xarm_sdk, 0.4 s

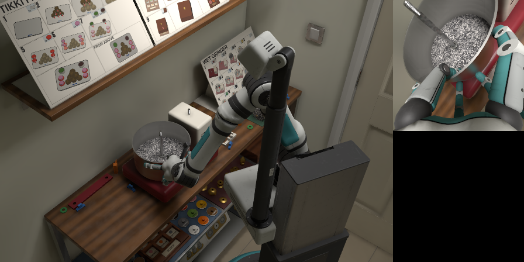R 326 373 1009, 80 -1 -60, -60 1 -80, 53, tips 0 3 139, 89 -23 144, 27 42 148, -27 42 149, -88 -24 144. Base. Camera -821 722 2286, 68 -28 -68, -37 -93 0
arm.set_servo_cartesian([326.2, 373.1, 1008.7, -126.5, -0.1, -90.8])
arm.set_gripper_position(284)
arm.move_thumb(0.0, 3.3, 138.7)
arm.move_index(89.5, -23.0, 143.6)
arm.move_middle(27.5, 41.8, 147.7)
arm.move_ring(-26.9, 42.1, 148.8)
arm.move_little(-88.3, -24.1, 144.3)
base.move(0.0, 0.0, 0.0)

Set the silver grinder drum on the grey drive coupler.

arm.set_servo_cartesian([326.7, 372.9, 1013.7, -124.2, 0.1, -90.8])
arm.set_gripper_position(203)
arm.move_thumb(0.0, 16.6, 127.1)
arm.move_index(74.9, -26.1, 148.7)
arm.move_middle(25.0, 33.2, 147.0)
arm.move_ring(-22.6, 30.3, 147.2)
arm.move_little(-73.0, -28.5, 148.7)
base.move(0.0, -0.1, 0.0)
